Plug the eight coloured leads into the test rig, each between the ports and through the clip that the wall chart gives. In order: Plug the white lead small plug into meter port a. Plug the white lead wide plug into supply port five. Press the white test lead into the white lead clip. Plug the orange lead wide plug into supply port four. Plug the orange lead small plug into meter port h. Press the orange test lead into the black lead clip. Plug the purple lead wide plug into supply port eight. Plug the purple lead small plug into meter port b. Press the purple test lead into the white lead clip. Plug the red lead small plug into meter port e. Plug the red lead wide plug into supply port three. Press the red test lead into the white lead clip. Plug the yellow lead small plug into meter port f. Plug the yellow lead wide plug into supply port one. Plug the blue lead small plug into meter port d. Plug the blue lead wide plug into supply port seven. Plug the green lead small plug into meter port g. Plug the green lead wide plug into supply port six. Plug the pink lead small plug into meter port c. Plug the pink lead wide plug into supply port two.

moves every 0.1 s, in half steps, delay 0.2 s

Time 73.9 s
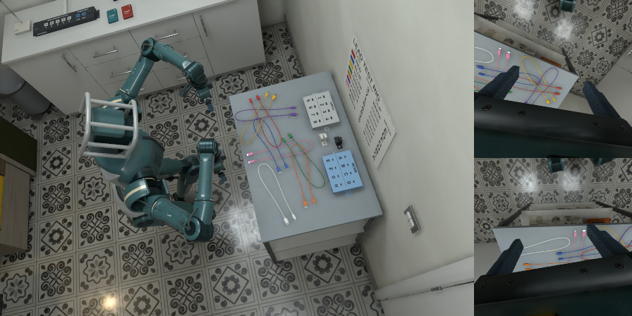C565 R424859395501600500461500592110e415817321 L409850474500600501461499592110e355814521

hold
B504500497
B516498490
B531496480
B546494472
B555493466
B560492463
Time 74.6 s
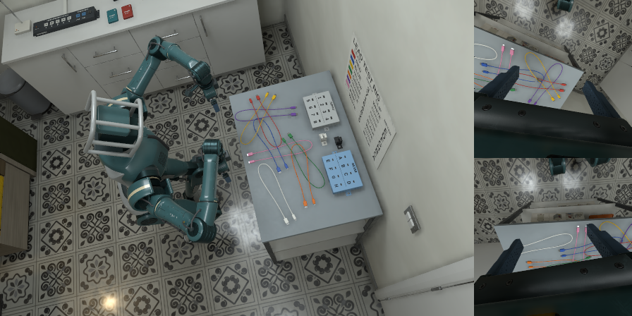C565 R431859393501600500464500593110e418817320 L419850472500600501465499594110e363814521

B559492462
B554493465
B544495472
B530497481
B514498491
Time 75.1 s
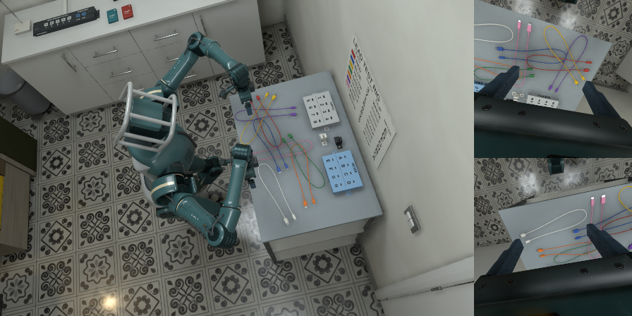C565 R458859386501600500477500597110e435817315 L457851466499600501477499597110e407814522

hold
hold
hold
hold
hold
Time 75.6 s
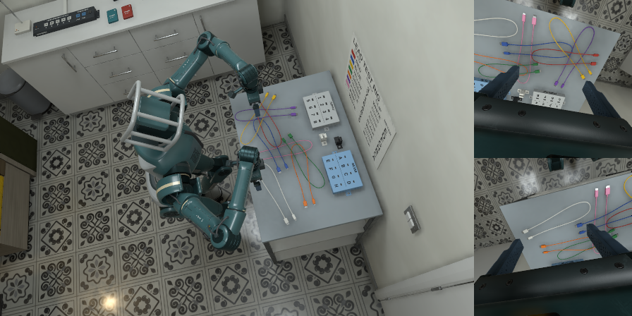C565 R462859384501600500479500598110e439817313 L462850464500600501479499598110e418814521

hold
hold
E512502
E533506
E553509
E554510
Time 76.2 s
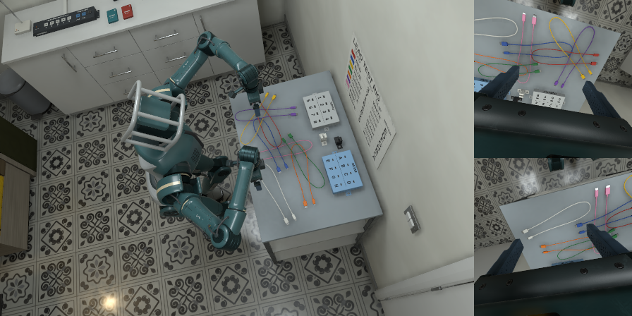C565 R462859384501600500479500598110e439817313 L463850464500600501479499598110e418814521

E538507
hold
hold
hold
hold
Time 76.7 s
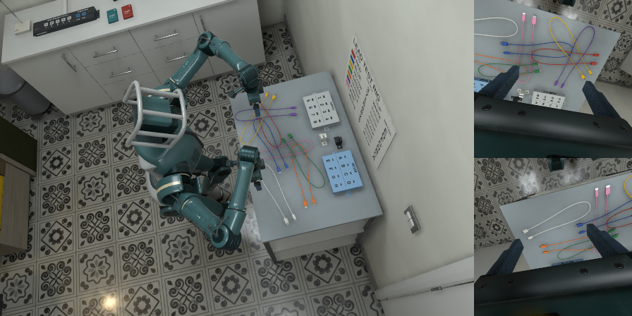C565 R462859384501600500479500598110e439817313 L463850464500600501479499598110e418814521

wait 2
R500502500 L500502500
R500512500e500512500 L500512500e500512500
R500528500e500528500 L500528500e500528500
R500542500e500542500 L500542500e500542500
R500552500e500548498 L500552500e500548502
R500554500e500548498 L500554500e502550502
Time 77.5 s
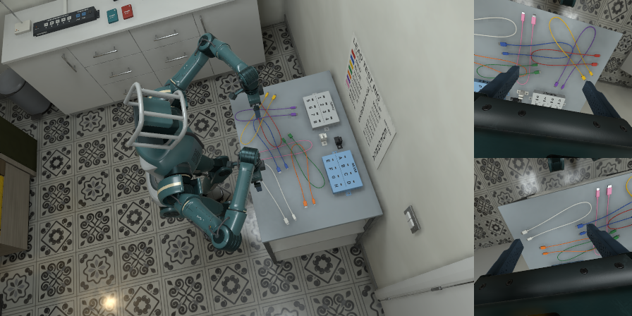C565 R462863384501600500479500598110e439819313 L463855464500600501479499598110e418817521

R500550500e500546498 L500550500e500546502
R500544500e500544500 L500542500e500542500
R500540500e500542500 L500540500e500542500
R500540500e500542500 L500540500e500542500
R500532500e500538502 L500534500e498538498
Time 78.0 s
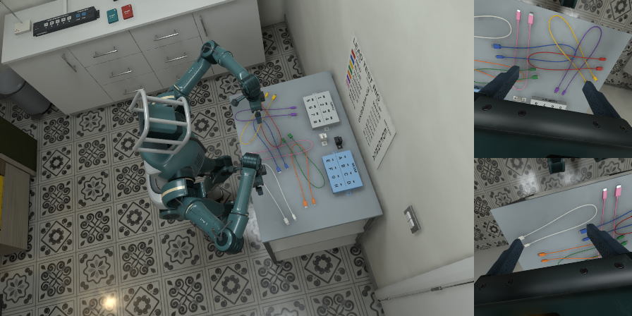C565 R462876384501600500479500598110e439832313 L463867464500600501479499598110e418829521

R500518500e498526502 L500518500e498524498
hold
R500500500
hold
hold
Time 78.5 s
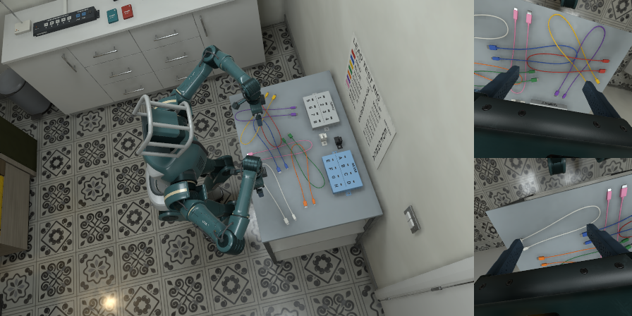C565 R462881384501600500479500598110e439839313 L463873464500600501479499598110e418837521

R505504497498504500460 L501502504500494500460
R510508492495510497460 L502502511500486498460
R520512484491520492460 L504504519501476496460
R527516477488528489460 L505506526501466494500
R535522470484536487460 L505506534499456494500
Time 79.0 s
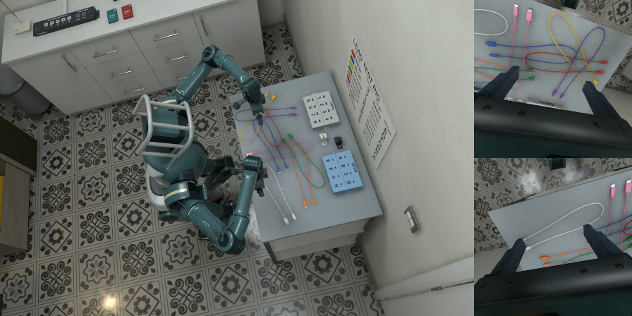C565 R464882383502600497484503599096e439839313 L463873466501600501473499596110e418837521

R539526467483540484460 L506506538500448492500
R542526466484542480460 L508506540498446491460
R542526464484544478461 L508508540498446491460
R542526464484544476500e505496507 L508508540498446491460
R542526464485542474500e504494509 L508508540496446491460
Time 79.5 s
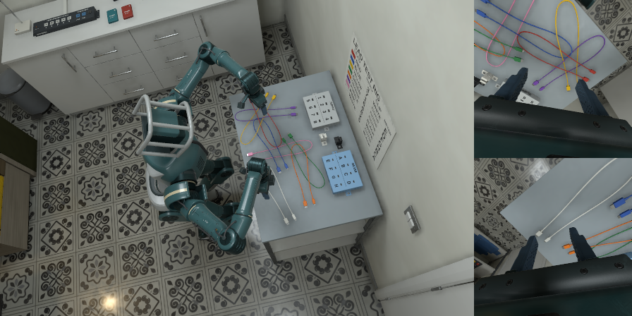C565 R473888375513597481519516597051e440839314 L465875475507600502436503576079e413837527

R542524464485542472500 L506506540496448491464
R542524464488542471500 L506506542495448493500e473500521
R544526464490540469500 L508506540494446491500e474500519
R542526466490538469500 L508506540494446491500e473504521
R539530467490534469500 L506508540492446490500e476508519
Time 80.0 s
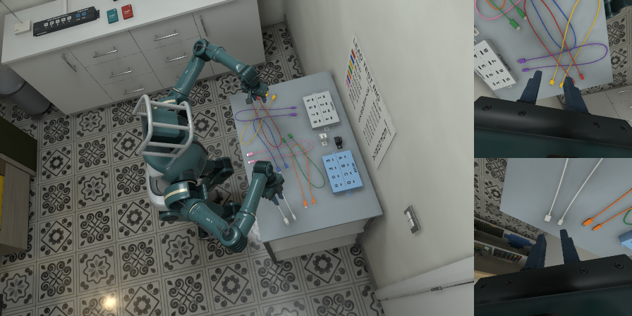C565 R485895365524589462559518579025e442839316 L466877485513599503408511537034e406838533

R537536469492530472500 L508508540492448490500e476506519
R535548470495524476500 L508508540492448490500
R530552475498518481500 L508506540490448490500
R524554481499512485500 L506506540489448492500
R519548486498508489500 L506506540490448490500
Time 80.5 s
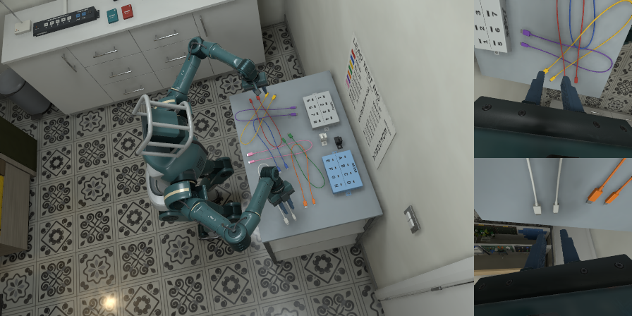C565 R495904357532579449581505559025e445843318 L468878496521598505403521490029e400840538

R513538488499506494500 L508506540488446489500
R507526493 L506508540488448489500
L506506540486448489500
L508506540486448489500
R500500500 L508506540486448491500
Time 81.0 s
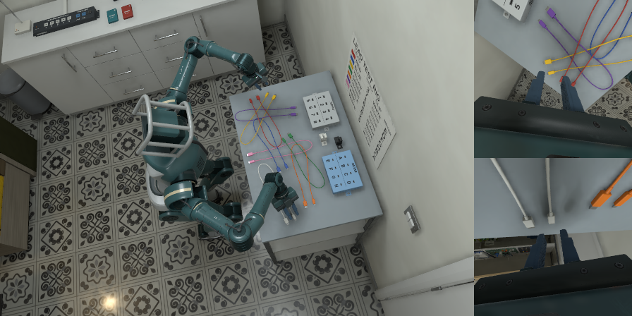C565 R499914354534577446584500554025e448848319 L470880506527596506421526444029e394843542

L508506540486450491500e478504510
L506506540484450489500
L506506540484450489500
L506508540482450488500
L508506540482450488500
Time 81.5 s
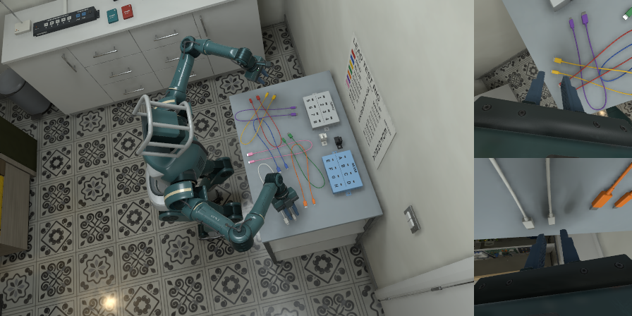C565 R499915354535577446584500554025e448848319 L472882517534594507458522412029e388846545

L508506540482450488500
L508506540482452488500
L507506536482456490500
L504504531484462490500
L504502521489472494500
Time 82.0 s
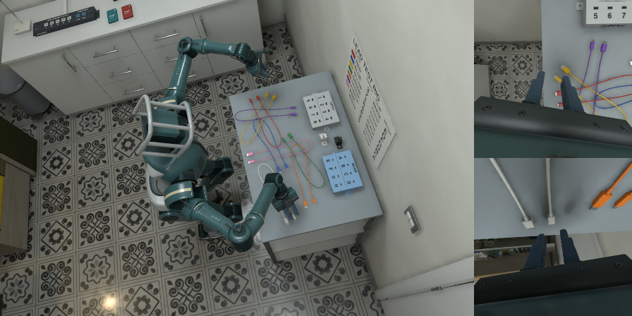C565 R499914354535577446584500554025e448848319 L474884527540591508502508400029e384849548

L501502513493484496500
L501502506496492497500
hold
L500500500
hold
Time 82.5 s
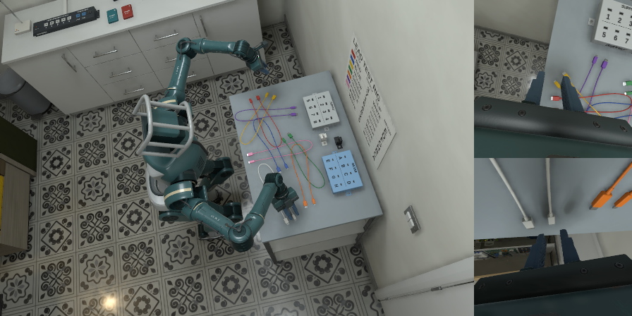C565 R499914354535577446584500554025e448848319 L474884531543590509520500402029e381851549

R500502500498502500500
R499508504496508497500
R499516506493516496500
R499524506491520496500
R499532506491520496500
R499528504495512497500
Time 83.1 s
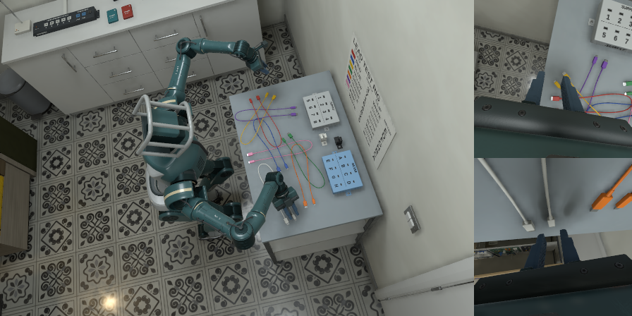C565 R498916354533575442587500549025e450849322 L474884531543590509520500402029e381851549

R500518502
R500508500
R500504500500500500500
hold
R500502500500500500475
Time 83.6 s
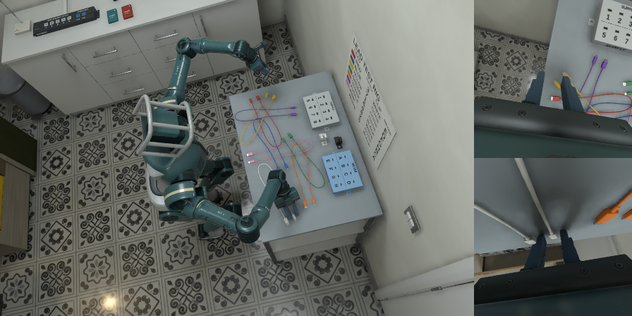C565 R498921355529572436591500541025e454852327 L474884531543590509520500402029e381851549

hold
hold
hold
hold
hold
hold
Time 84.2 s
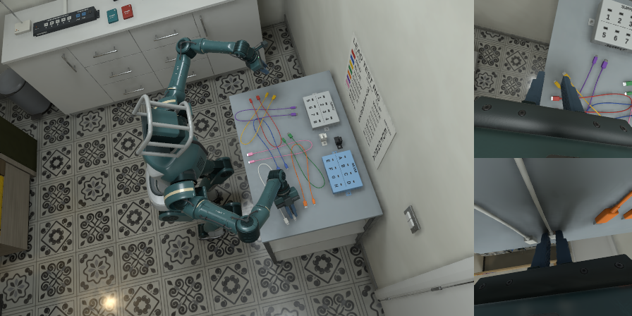C565 R498921355529571436591500541011e454852328 L474884531543590509520500402029e381851549

hold
R502494500502500498500
R502484500505500497500
R502462500508502491500
R502442502513504484500
R503418505521506478500e466464464
R503400505526508475500
R502384509528508471500
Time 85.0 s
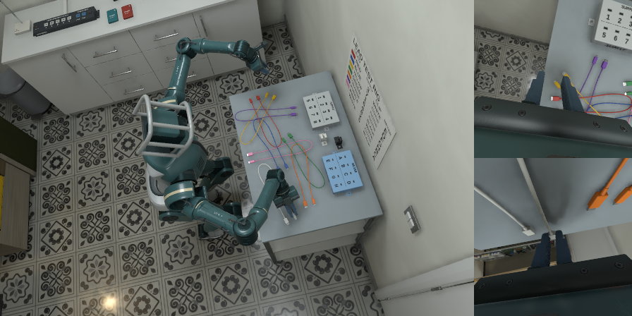C565 R499914356532573440592492539011e451849324 L474884531543590509520500402029e381851549

R502376509531510468500
R500374508535510468500
R500374510535510468500
R498374512537510471500e461476473
R497372514537510471500e465474481
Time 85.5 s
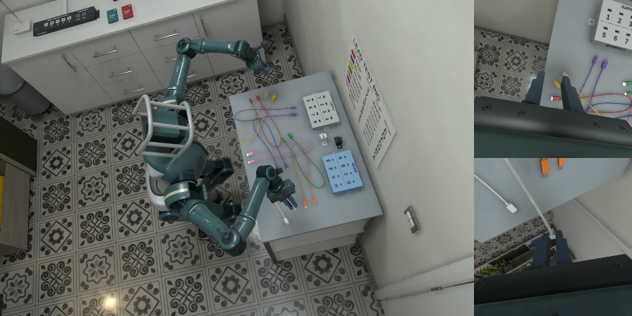C565 R499885357548577458587459526011e440841313 L474884531543590509520500402029e381851549

R493372515539510471500e468478485
R491374514538510473500e473480490
R489372516540508474500e476478495
R486372518540508476500e480476498
R484372519540508476500e483472505
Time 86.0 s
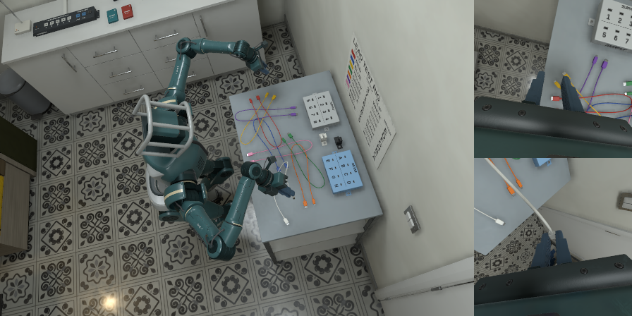C565 R497852361565573479574433500011e431835308 L474884531543590509520500402029e381851549

R481372523542508476500
R477374524542506476500
R472374525541506478500
R468376528543504480500
R463380531543504480500e482464517
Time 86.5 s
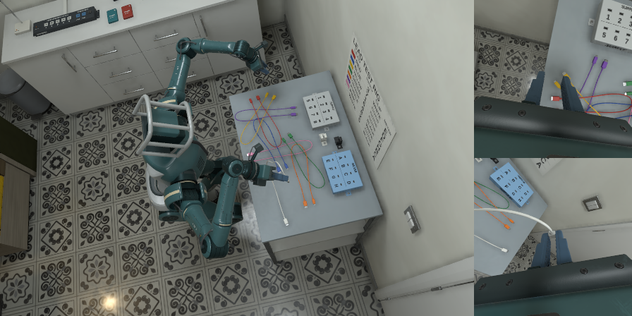C565 R492818366579561499558425468011e426828309 L474884531543590509520500402029e381851549

R457388532545504481500e480464516
R454396533545502481500e483468515
R452412533540500484500
R455430531533500486500
R460450524524500491500
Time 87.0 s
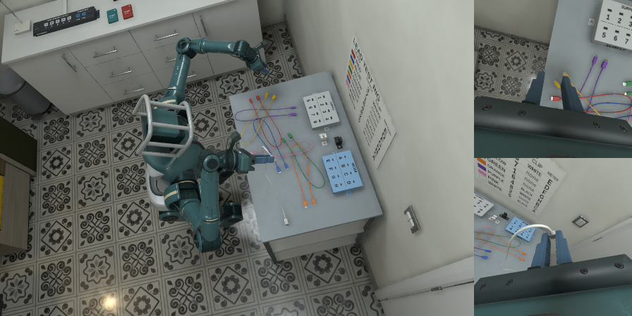C565 R481788374589543517544435438011e423819313 L474884531543590509520500402029e381851549

R469466520516500493500
R481482514
R488490510502500498500
hold
R498498500
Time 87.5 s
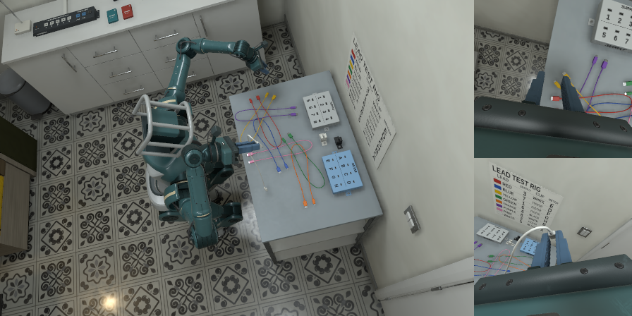C565 R472776380592532525539445426011e420815316 L474884531543590509520500402029e381851549

hold
hold
hold
hold
hold
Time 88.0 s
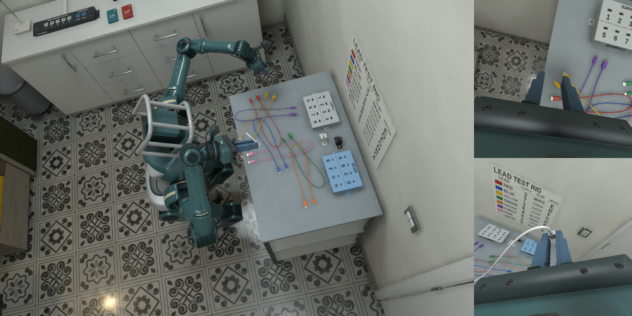C565 R471775381592532525539445426011e420814317 L474884531543590509520500402029e381851549

hold
hold
hold
hold
hold
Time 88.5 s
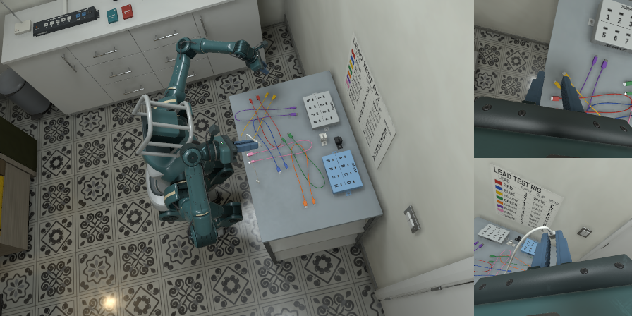C565 R471775381592532525539445426011e420814317 L474884531543590509520500402029e381851549

hold
hold
hold
hold
hold
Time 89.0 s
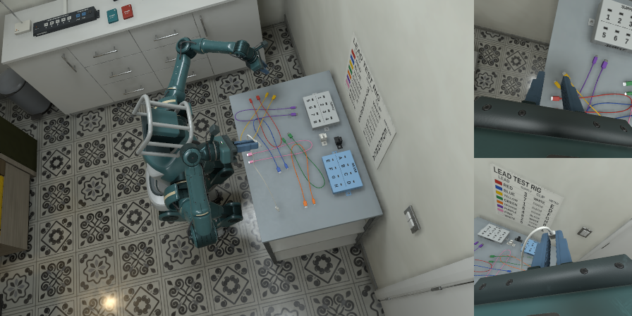C565 R471775381592532525539445426011e420814317 L474884531543590509520500402029e381851549

hold
hold
hold
hold
hold
